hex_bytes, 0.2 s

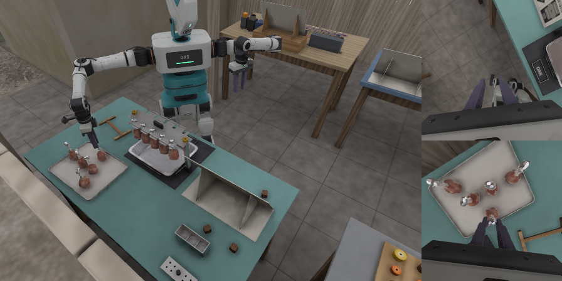R -624 963 955, -1 100 -1, -30 0 96, 26. L 154 790 1215, 0 100 0, -84 0 -54, 38. Base. Camera 1091, 0 70 71, 100 1 0

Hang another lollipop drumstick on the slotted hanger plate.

800800800800800800D8D800800800800800800B37800800800
